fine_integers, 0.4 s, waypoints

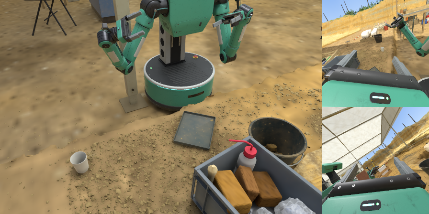R 373 -430 818, 45 80 41, 85 -24 -47, 110. L 415 33 754, 29 -95 -7, -88 -24 -42, 110. Camera 1401 -786 1205, -70 31 -65, 42 91 -2
37297,-42973,81813,-12208,-3224,-13545,11000,41477,3254,75400,12926,-14788,16657,11000

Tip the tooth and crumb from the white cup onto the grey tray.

42284,-47687,84838,-8311,167,-8605,11000,41475,3266,75410,12917,-14790,16672,11000
